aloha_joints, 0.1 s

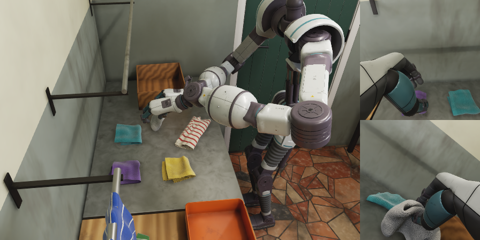R joints 24 33 -50 114 -34 -59 71, 650 -84 915, 62 -1 -78, 78 0 62, 7, tips 25 40 154, 32 68 156, 6 67 155. L joints 84 69 -90 119 33 -43 98, 680 242 1099, 28 -45 -85, -95 -26 -18, 40, tips 21 -27 153, 30 -88 154, 6 -88 154. Torso joints 566. Base. Camera 666 1351 1913, -7 -79 -60, -100 10 -1
[1.458, 1.207, -1.567, 2.083, 0.577, -0.743, 1.712, 0.34, 0.021, -0.027, 0.153, 0.030, -0.088, 0.154, 0.006, -0.088, 0.154, 0.420, 0.577, -0.865, 1.990, -0.589, -1.025, 1.243, 0.06, 0.025, 0.040, 0.154, 0.032, 0.068, 0.156, 0.006, 0.067, 0.155, 0.566, 0.000, 0.000, 0.000]

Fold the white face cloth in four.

[1.459, 1.207, -1.567, 2.084, 0.577, -0.744, 1.712, 0.34, 0.022, -0.027, 0.153, 0.030, -0.088, 0.154, 0.006, -0.088, 0.154, 0.390, 0.586, -0.871, 2.008, -0.611, -1.031, 1.257, 0.00, 0.024, 0.066, 0.144, 0.029, 0.048, 0.147, 0.006, 0.057, 0.150, 0.566, 0.000, 0.000, 0.000]
